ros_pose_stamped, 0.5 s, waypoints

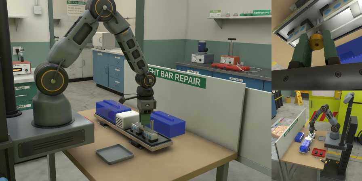R 437 -77 110, 1 0 -100, 42 91 0, 23. Base. Camera -241 -951 513, 57 79 -23, 81 -58 2
pose: {position: {x: 0.4373, y: -0.0775, z: 0.1102}, orientation: {x: 0.213, y: 0.977, z: 0.000, w: 0.003}}
gripper: {position: 0.0233}
base: {forward: 0.0000, left: 0.0000, turn_left: 0.000}

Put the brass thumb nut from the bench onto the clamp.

pose: {position: {x: 0.4377, y: -0.0722, z: 0.0994}, orientation: {x: 0.200, y: 0.980, z: 0.000, w: 0.003}}
gripper: {position: 0.0185}
base: {forward: 0.0002, left: 0.0000, turn_left: 0.000}
